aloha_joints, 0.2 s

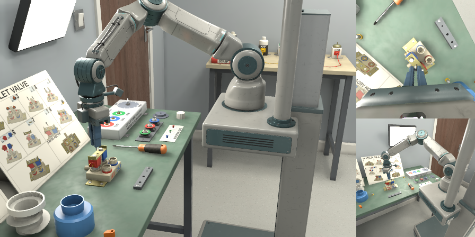R joints -8 58 58 92 -55 62 -156, 460 392 110, 0 0 -100, -85 53 0, 8. Torso joints 547. Base. Camera -77 1350 603, 26 -90 -36, -96 -28 0
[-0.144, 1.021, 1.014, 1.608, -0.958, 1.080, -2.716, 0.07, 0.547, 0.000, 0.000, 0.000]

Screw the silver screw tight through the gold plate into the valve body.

[-0.153, 1.026, 1.008, 1.611, -0.963, 1.072, -2.705, 0.00, 0.547, 0.000, 0.000, 0.000]
